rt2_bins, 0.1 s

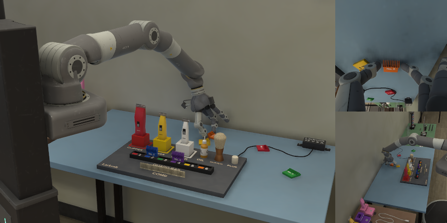R 786 91 25, 9 -33 -94, 97 25 0, 53, tips 0 -39 176, 30 124 157, 0 37 178, -30 124 157. Base. Camera -472 -1113 732, 61 72 -33, 77 -64 0

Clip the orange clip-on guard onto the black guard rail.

0 128 128 128 128 128 128 179 128 122 128 128 128 128 128 133 127 128 128 128 128 128 128
